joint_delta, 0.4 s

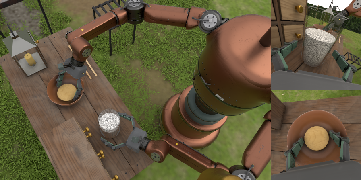R joints 60 65 -44 62 -95 58 -12, 799 -415 41, 54 16 -82, 28 -96 0, 108. L joints 62 36 -69 92 37 -6 -152, 715 -134 53, 43 -88 -22, -90 -44 0, 138. Torso joints 331. Camera 847 138 1121, -29 -31 -91, -82 56 7

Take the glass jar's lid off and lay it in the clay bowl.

R506515503517503514510500 L488524504527494499504500
